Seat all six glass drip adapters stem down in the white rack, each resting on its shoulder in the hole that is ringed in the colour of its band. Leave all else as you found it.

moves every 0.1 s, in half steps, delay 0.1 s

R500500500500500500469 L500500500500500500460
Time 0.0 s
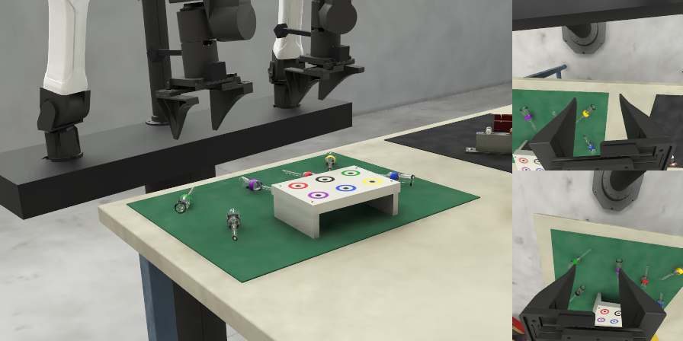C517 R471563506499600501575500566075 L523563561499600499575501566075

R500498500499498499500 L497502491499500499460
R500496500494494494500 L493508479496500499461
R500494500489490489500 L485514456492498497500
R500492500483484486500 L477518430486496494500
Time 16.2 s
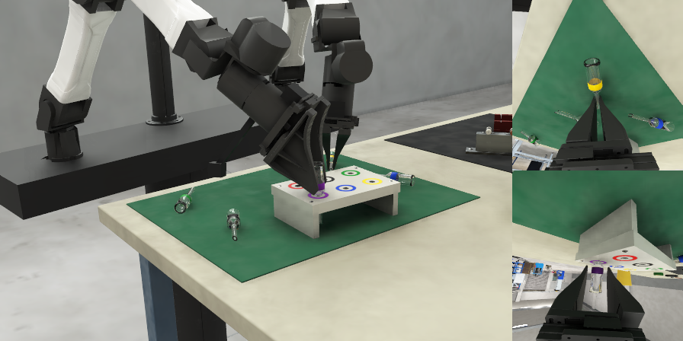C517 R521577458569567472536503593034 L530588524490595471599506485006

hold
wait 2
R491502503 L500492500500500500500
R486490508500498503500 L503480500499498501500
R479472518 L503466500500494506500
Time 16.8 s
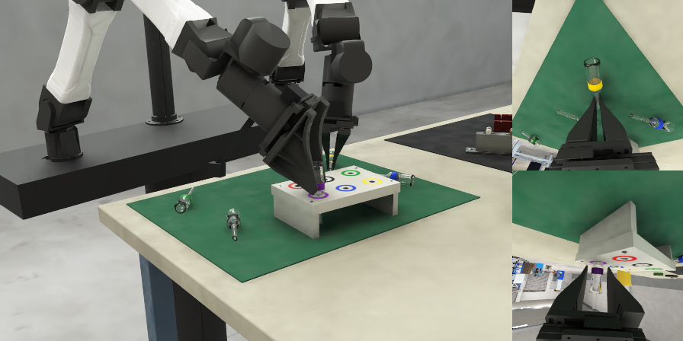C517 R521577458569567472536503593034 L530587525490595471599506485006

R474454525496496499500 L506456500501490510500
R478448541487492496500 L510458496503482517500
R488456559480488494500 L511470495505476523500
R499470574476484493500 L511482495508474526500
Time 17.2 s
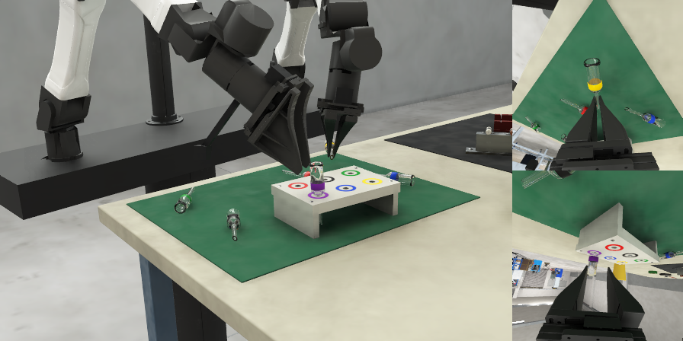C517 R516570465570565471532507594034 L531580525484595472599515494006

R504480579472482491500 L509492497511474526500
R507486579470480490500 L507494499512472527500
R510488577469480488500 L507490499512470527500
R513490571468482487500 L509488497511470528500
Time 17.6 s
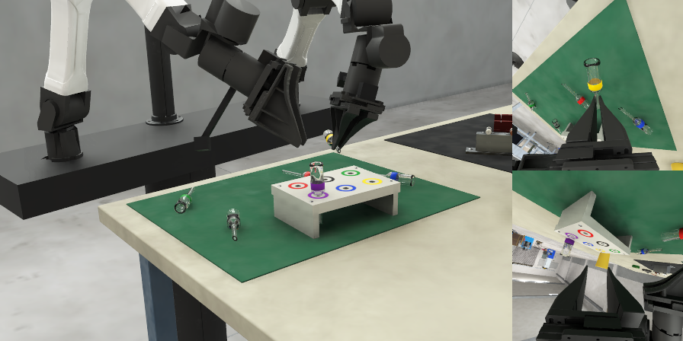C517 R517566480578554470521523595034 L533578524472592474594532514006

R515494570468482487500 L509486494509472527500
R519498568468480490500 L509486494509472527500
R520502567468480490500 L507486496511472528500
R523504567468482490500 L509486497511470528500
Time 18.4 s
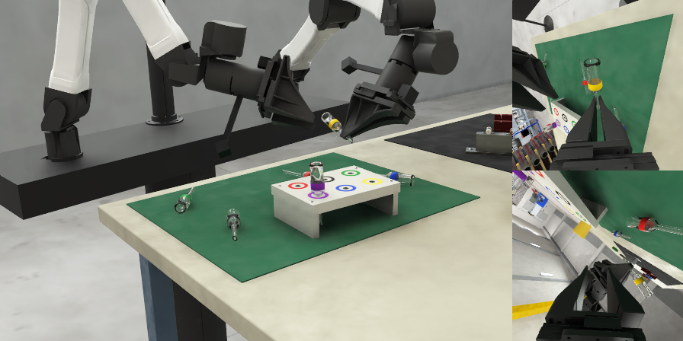C517 R526566507593527476503560580034 L537572522450581470564558551006

R530502568468480490500 L507486496511470528500
R533498566469482488500 L507484496509474527500
R533498560472484488500 L509482494507476524500
R526498547479488493500 L506484497505480520500
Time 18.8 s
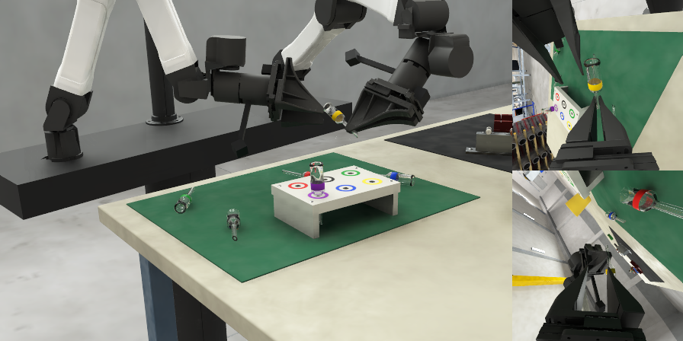C517 R532566520598515484500575566034 L538569521443574464542564565006

R519496531486492494500 L504488499504486513500
R511496517493496496500
R507498507497498497500
hold
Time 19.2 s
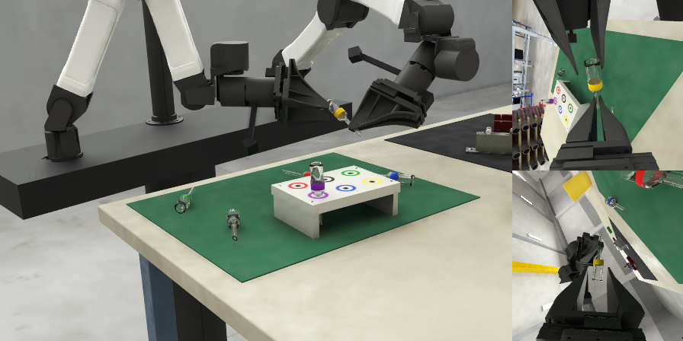C517 R535565526599511488499580560034 L539568521441571461532564570006

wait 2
R507500499
R513502496
R518504496497500500500
R521504493
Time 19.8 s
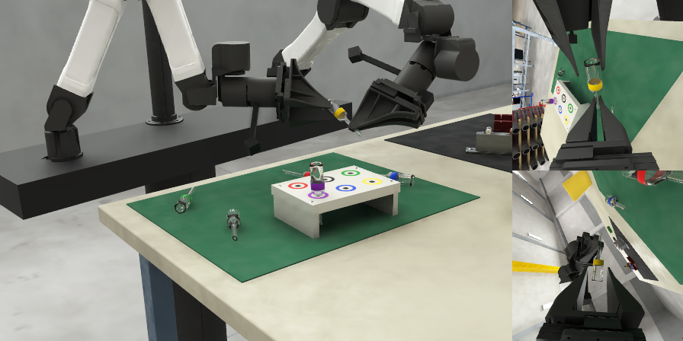C517 R536565526599510488499580560034 L539568521441571461532564570006

R523504492
R521504493
R517504495
R511504497
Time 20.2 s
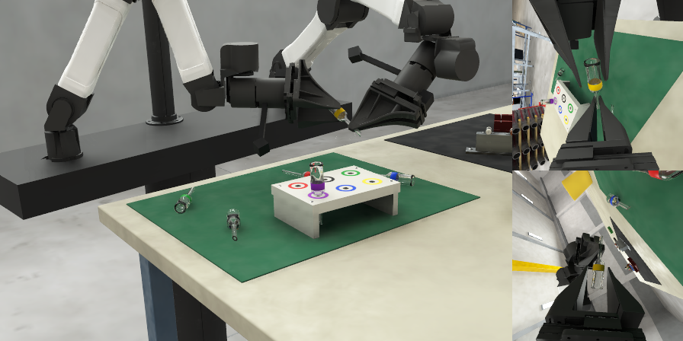C517 R540566525599510488499581559034 L539568521441571461532564570006

hold
hold
hold
R501504499500500500481
hold
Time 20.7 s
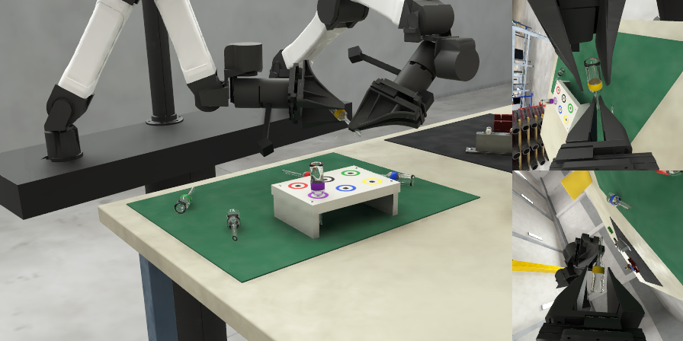C517 R541566525599510488499581559034 L539568521441571461532564570006

R501502496
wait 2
R501502499499500501494
hold
R501502496
hold
L499488499497498503526
hold
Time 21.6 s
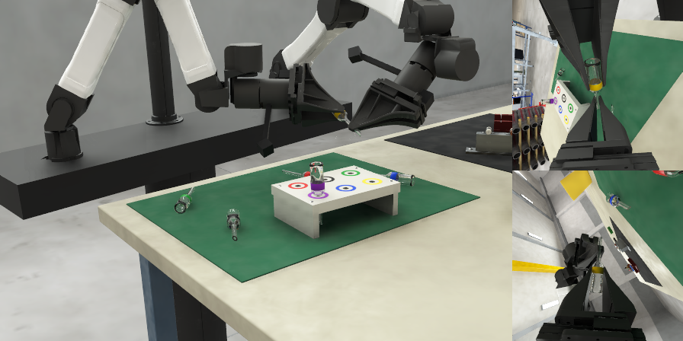C517 R541566525599510488499581559019 L539568521441571461532565570006

L499490499499500501500
hold
hold
hold
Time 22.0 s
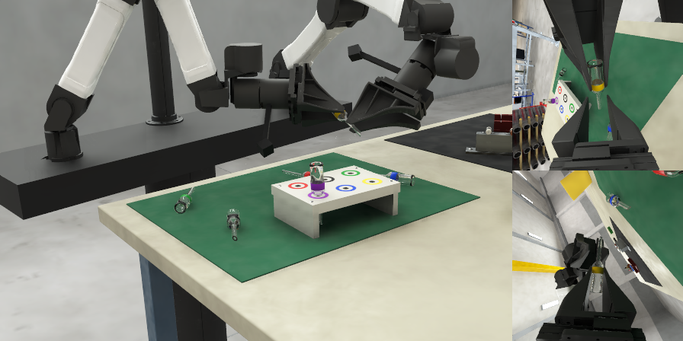C517 R541566525599510488499581559019 L539567521440570461531565569032

L508492503
L514488506
L520482509500500494500
R501500496 L522482509500498489500
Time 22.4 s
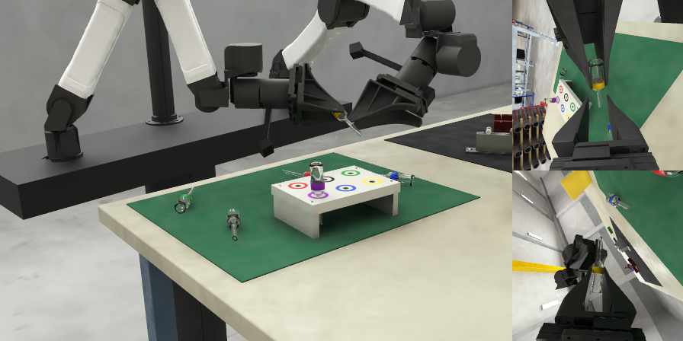C517 R541566525599510488499581559019 L540566521441570461531565569032

R503498489504502501500 L523492506500496477500
R503492477510506504500 L518502499500494469500
R505484459518510507500 L517508495502490465500
R507476444525514509500 L511510492502490462500
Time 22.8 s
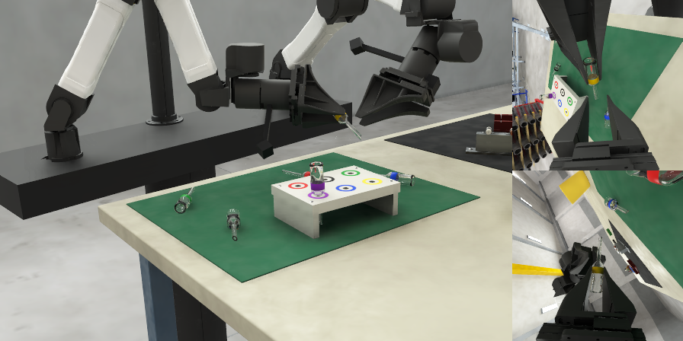C517 R541567523598512487499579561019 L543565522449576461537561570032

R505474431531516512500 L510514490502492462500
R501478429534518512500 L509514489502492462500
R500482428535520513500 L510516490501492460500
R501484429535520513500 L511512492501490460500
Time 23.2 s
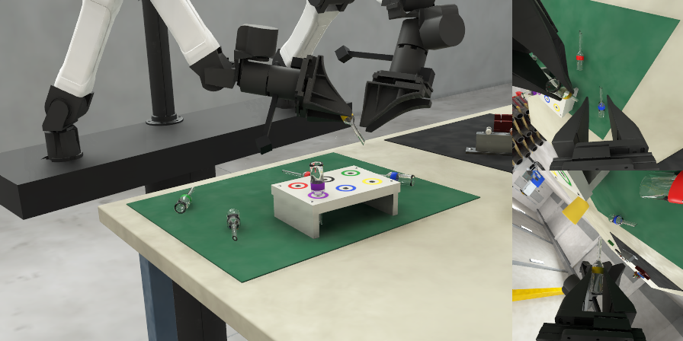C517 R542564510595525480499565576019 L546569521475588460547547575032

R502484431532520513500 L511512492501490463500
R502486431532520513500 L513512490499490462500
R502486431534522512500 L510512490501492460500
R501492432535522513500 L509510492502492462500
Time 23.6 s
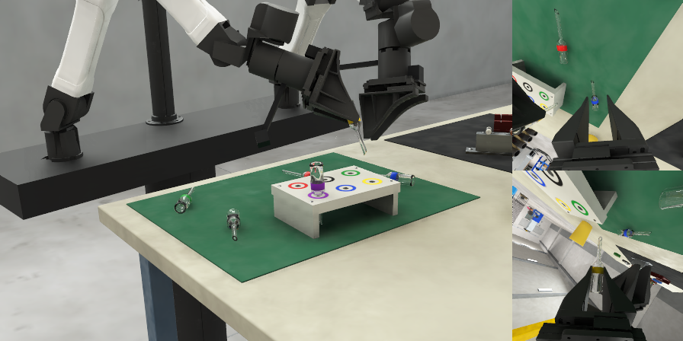C517 R542563497587541474504546589019 L548572519502592461553532579032

R500496434534522515500 L509510492501492466500
R501496432534522515500 L509510494499492467500
R501494432534522512500 L506506494500494475500
R501492432534524512500 L503502494500496483500
